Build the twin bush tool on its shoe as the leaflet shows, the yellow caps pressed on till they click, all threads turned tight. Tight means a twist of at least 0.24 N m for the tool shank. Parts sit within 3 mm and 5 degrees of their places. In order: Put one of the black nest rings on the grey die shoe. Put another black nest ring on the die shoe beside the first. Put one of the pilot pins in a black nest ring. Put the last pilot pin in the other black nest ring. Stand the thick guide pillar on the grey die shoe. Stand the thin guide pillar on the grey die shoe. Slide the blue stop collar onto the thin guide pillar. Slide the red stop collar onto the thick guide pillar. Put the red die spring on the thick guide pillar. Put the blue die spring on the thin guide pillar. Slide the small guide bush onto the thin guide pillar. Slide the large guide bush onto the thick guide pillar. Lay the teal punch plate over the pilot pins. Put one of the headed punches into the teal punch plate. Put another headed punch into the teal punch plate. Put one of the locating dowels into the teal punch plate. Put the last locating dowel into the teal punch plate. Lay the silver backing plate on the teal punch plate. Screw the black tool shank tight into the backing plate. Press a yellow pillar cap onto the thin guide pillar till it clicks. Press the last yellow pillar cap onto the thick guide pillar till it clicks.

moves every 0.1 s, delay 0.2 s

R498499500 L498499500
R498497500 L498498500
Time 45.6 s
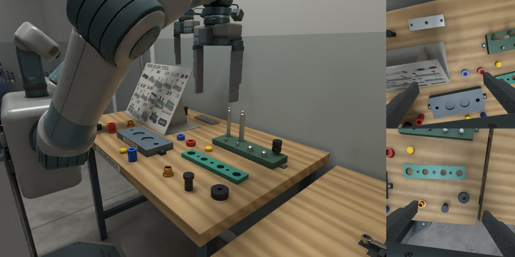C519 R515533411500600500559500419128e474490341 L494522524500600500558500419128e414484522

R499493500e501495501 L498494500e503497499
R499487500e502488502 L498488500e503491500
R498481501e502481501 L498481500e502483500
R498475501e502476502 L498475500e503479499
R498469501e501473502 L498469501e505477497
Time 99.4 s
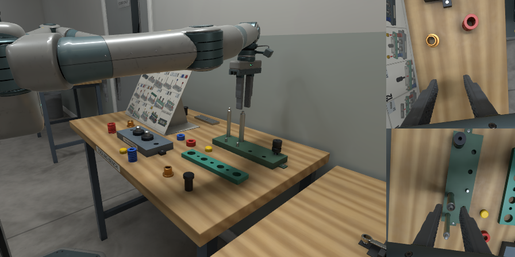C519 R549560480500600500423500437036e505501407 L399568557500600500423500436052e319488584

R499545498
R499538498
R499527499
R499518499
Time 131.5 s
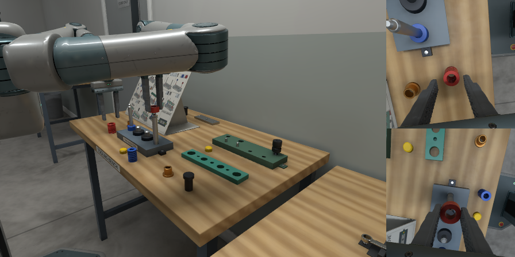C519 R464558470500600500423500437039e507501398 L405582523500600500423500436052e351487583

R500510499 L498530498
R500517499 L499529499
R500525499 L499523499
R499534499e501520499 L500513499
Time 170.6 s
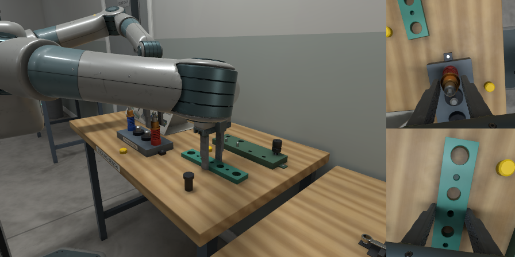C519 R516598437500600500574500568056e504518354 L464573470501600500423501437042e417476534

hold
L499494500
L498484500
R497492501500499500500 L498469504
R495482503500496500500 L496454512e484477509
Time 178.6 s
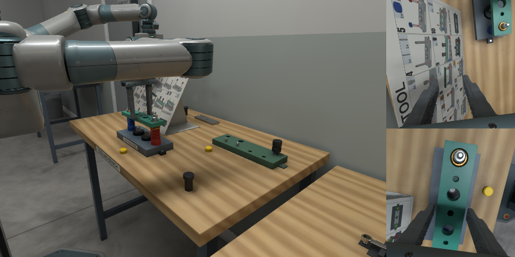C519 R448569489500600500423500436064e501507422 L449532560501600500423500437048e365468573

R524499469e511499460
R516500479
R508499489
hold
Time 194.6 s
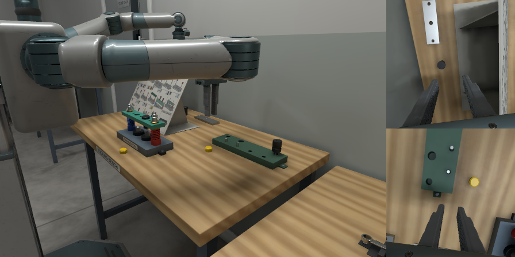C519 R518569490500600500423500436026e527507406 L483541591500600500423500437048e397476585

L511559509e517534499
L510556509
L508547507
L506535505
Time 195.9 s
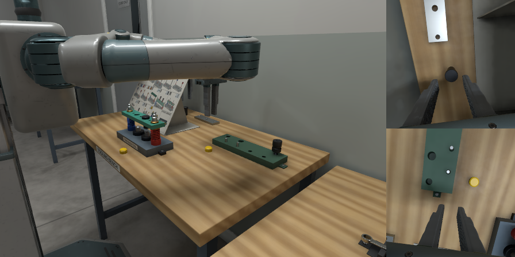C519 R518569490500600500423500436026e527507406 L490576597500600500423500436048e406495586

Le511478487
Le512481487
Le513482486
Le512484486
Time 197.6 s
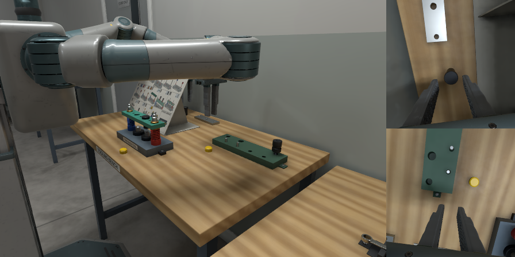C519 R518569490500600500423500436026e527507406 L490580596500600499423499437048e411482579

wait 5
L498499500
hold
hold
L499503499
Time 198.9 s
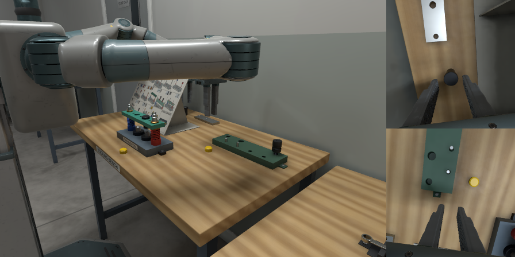C519 R518569490500600500423500436026e527507406 L489582596500600499423499437048e411484580

L498514500e500520504
Le502513501
hold
hold
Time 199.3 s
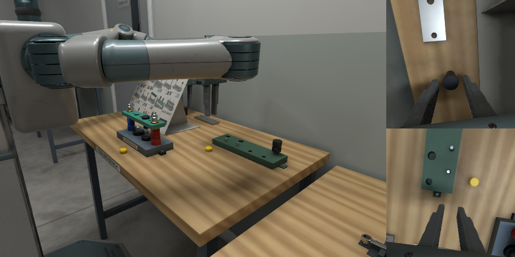C519 R518569490500600500423500436026e527507406 L489588596500600499423499436048e410490582

L499499499501500500460
L499499499501500500460
L499499499500500500469
hold
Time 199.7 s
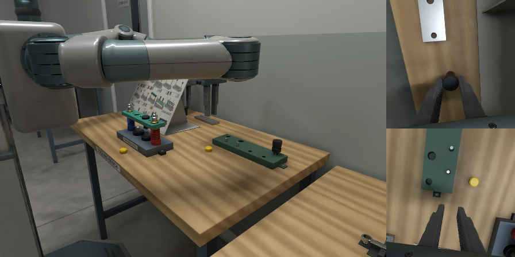C519 R518569490500600500423500436026e527507406 L489588596500600500423500436031e410491582

hold
hold
R504502495 L499489499e498503501
R510506489 L498477498e495500503
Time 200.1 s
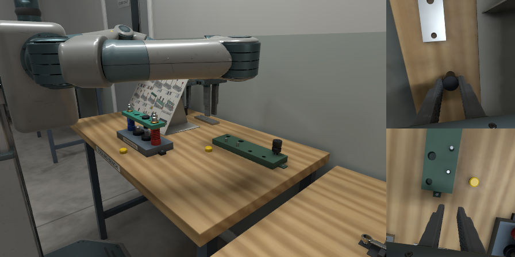C519 R518569490500600500423500436026e527507406 L489588596500600500423500436031e410491582

R521512479 L497457495e491486502
R529517470 L495442491e490475500
R535520465 L494432488e490466497
R538522462 L493431486e489465495
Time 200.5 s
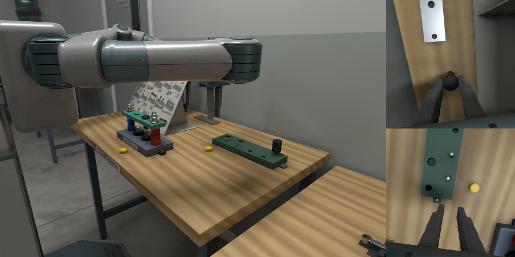C519 R523571486500600500423500436026e527508402 L489580596500600500423500436031e408490583

R538522463 L492432485500500500500e491464493
R537521465 L491433484e491465492
R530517471 L490433482e491466491
R522512478 L490433482e492468490
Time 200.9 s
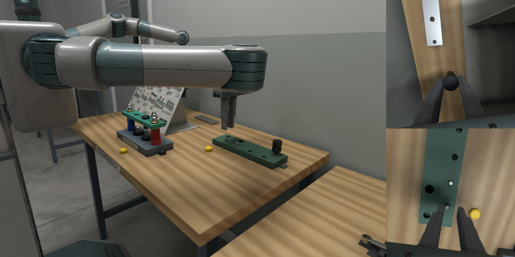C519 R536579474499600500423500436026e527512390 L487557591500600500423500437031e403477583

R511507487 L490433481e493469488
L489433482e494470487
L489433481e495470485
L489434480e495471484
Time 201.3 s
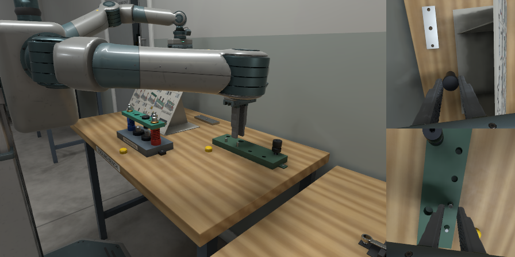C519 R543583467499600500423500436026e526514383 L484535585500600500423500437031e398464580

L487439475e494472485
L483448468e490473487
L477466457e484476491
L473487448e481481496
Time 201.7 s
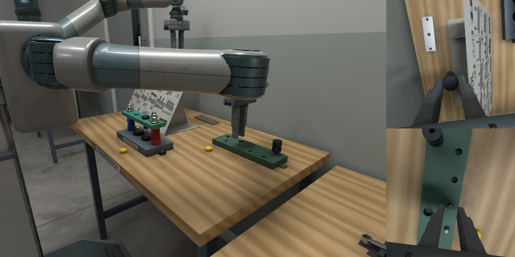C519 R543583467500600500423500436026e526514383 L480514578500600500423500436031e395454575

L471509445e481488500
L472524445e485494503
L473533447e490498503
L473537448e494500503
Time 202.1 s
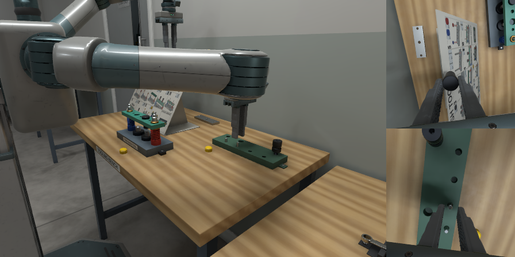C519 R543583467500600500423500436026e526514383 L472510561501600501423501437031e388446573

L473537448e498500501
L473538448e502500499
L473538448e506500496
L473538448e511499494
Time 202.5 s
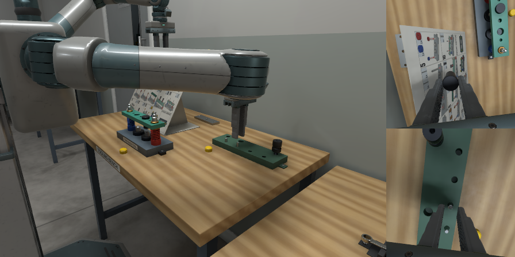C519 R543583467500600500423500436026e526514383 L463522544500600501423501437031e384444574

L474538448e515499492
L474537448e519498489
R499499500 L473537448e523498486
L473537449e527497482
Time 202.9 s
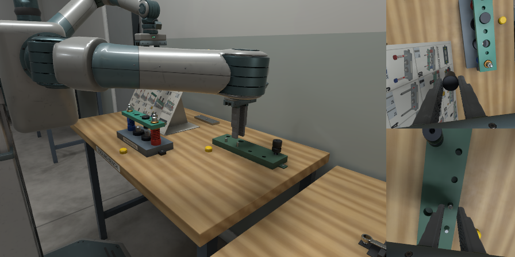C519 R543583467500600500423500436026e526514383 L455535526500600501423501436031e386443571

L473537449e531497478
L474536450
L478530458
L483522468
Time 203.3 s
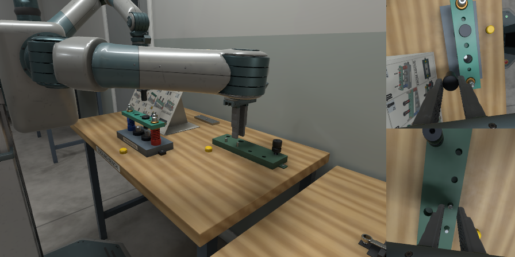C519 R543583467500600500423500436026e526514383 L446548509500600500423501436031e394441565

L489512481
hold
hold
hold
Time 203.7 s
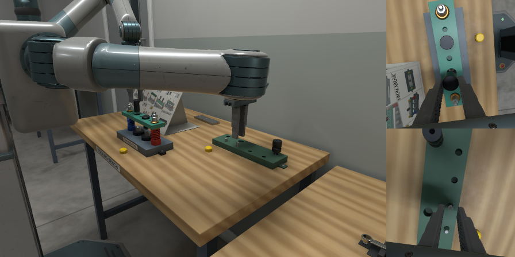C519 R543583467500600500423500436026e526514383 L441556498500600500423500437031e404440558

hold
hold
R499503500 L499502500
R499508500 L499505499
R499515500 L499508499
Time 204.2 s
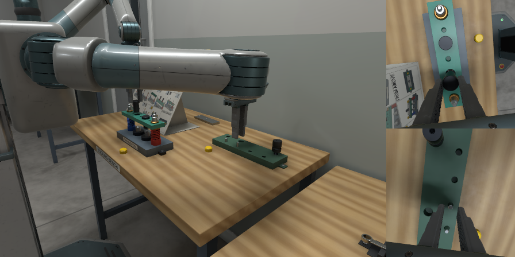C519 R543583467500600500423500436026e526514383 L441556498500600500423500437031e404441557

R499519500 L499509499
R499519500 L499512500e509505497
R499515500 L499516500
R499508500 L499521500
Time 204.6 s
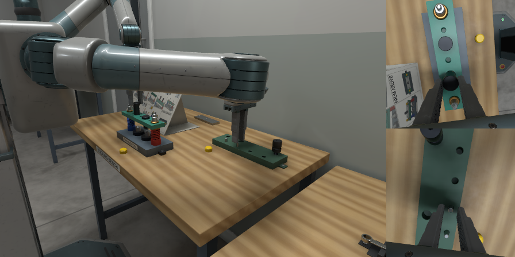C519 R543589467500600500423500436026e526516383 L441559498500600500423500437031e406442557

L499522500
L498519500
L498513500
hold
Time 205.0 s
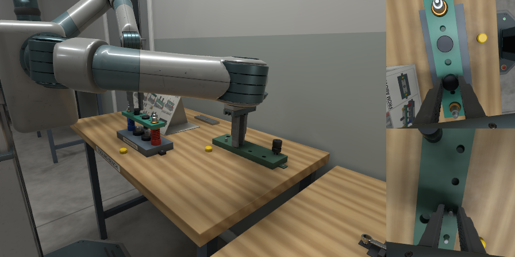C519 R543592467500600500423500436026e526518384 L441566498500600500423500437031e410444556

hold
hold
R498499500500500500474
hold
hold
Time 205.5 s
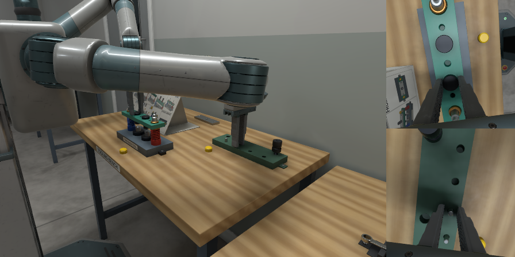C519 R543592467500600500423500436026e526518384 L441569498500600500423500437031e412446555

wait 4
L499500501
hold
hold
hold
R499491501 L498501501500500500513
R499482501
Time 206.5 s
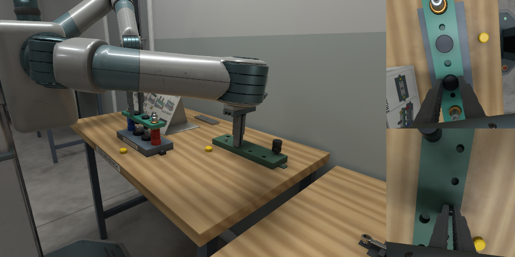C519 R543592467500600500423500436009e526518384 L441569498500600500423500437031e412446555

R499467501
R496457501 L498498500
R482455506 L499490501
R465461511 L499481505
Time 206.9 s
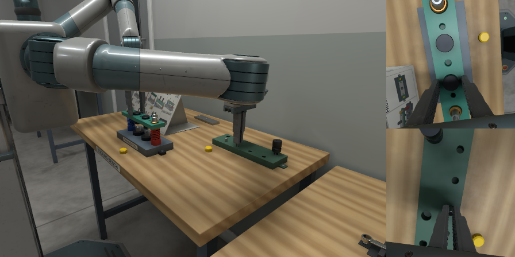C519 R543588467500600500423500436009e526517383 L441569498500600500423500437044e412446556

R449471517 L501472520e471491517
R441478520 L503467535500500500526
R437483521e503492524 L505466548
R436485522 L505468554
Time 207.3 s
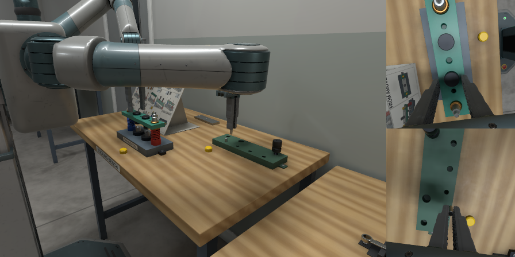C519 R535574470500600500423500436009e526511385 L442564500500600500423500437044e408444558

R437486521 L506470557
R437486521 L505471557
R437486521 L506471557
R436485521e498489543 L506471557e462508521
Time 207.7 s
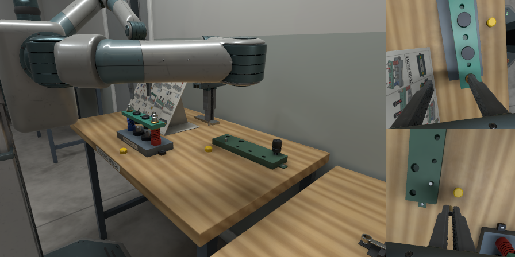C519 R514569477501600500423500436009e527508394 L444553517500600499423500437070e392444570

R437485521 L506471557e466507517
R437485521 L506471557e470506514
R437486520 L506471556e475507513
R437486521 L506472554e480507510
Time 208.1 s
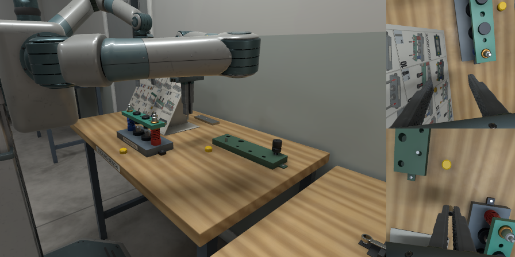C519 R493564484500600500423500436009e527504407 L446544536500600499423499437070e378447578

R437486521 L505477545
R437485520 L503482534
R438485520 L502489519
R438487519
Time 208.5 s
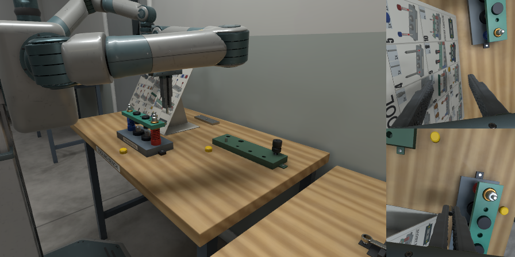C519 R472560492500600500423500436009e523500426 L448535555500600499423499437070e369449582

R438495520
R441503519
R452513515
R467517510
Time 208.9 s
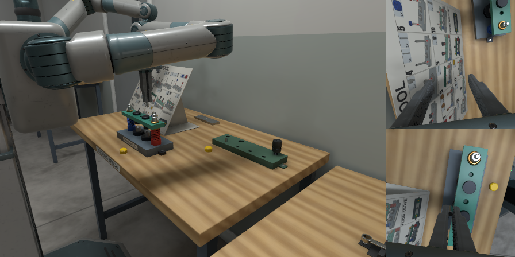C519 R451556499500600500423500436009e515495446 L449532560500600500423500437070e368450583

R483514504
R493507501501501500500
hold
L499499498
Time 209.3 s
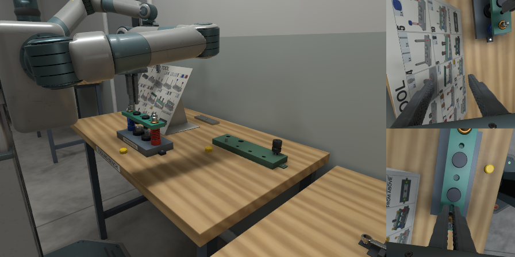C519 R437561504500600499423500436009e508497458 L449532560500600500423500437070e368450583

hold
hold
hold
R500499498
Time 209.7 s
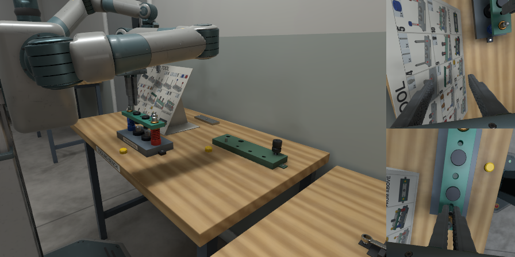C519 R437561504500600500422500437009e508497459 L449532560500600500423500437070e368450583

R501499497 L501498497
R501499497
L501498497
hold
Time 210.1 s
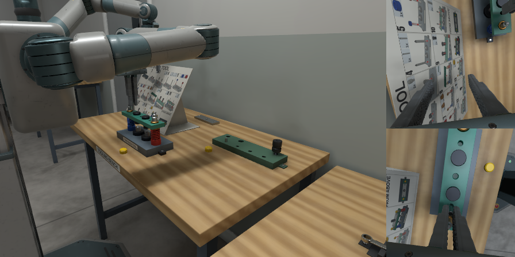C519 R437561504500600500422500437009e508497459 L449532560500600500423500437070e368450583

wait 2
R500502498
R499505498500499500500
R499507498
R499508498
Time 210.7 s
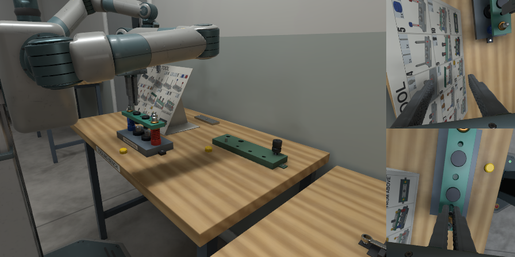C519 R437561503500600500422500437009e508497458 L449532560500600500423500437070e369450583

R499509498
R500509498
R500510498
R501511498
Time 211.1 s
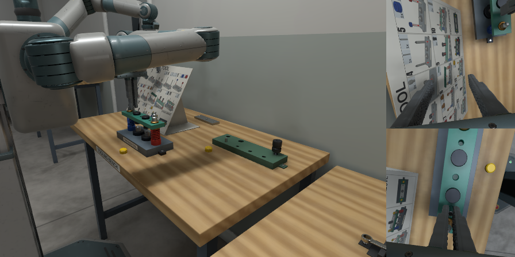C519 R437564503500600500423500436009e508499459 L449532560500600500423500437070e369450583

R501512498
R501513497
hold
hold
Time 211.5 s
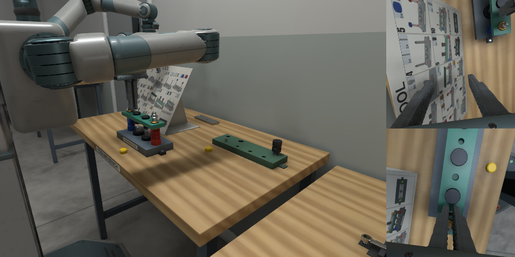C519 R437566503500600501423500436009e509501458 L449532559500600500423500437070e369450583

R500508498
hold
hold
R500503498
R500500498499500500514
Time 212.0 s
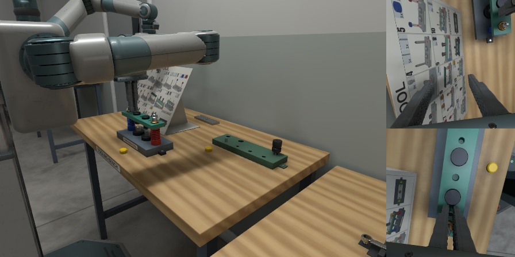C519 R437567503500600501423500436009e509502458 L449532560500600500423500437070e369450583

hold
hold
hold
R500496498
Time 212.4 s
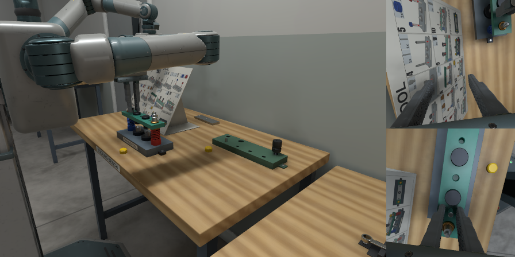C519 R437568503500600500423500436023e509502459 L449532560500600500423500437070e369450583

R501487498
R505478498
R522476494e512483478
R541482488501500500504
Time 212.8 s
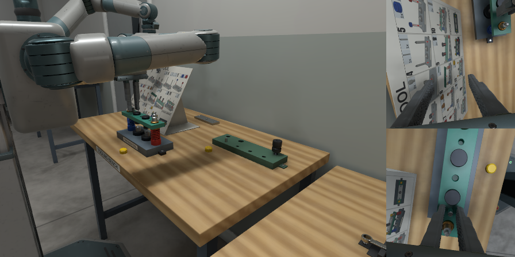C519 R437565503500600499423500436023e509501459 L449532560500600500423500437070e369450583

R558495484
R565507481
R567515481
R567518481
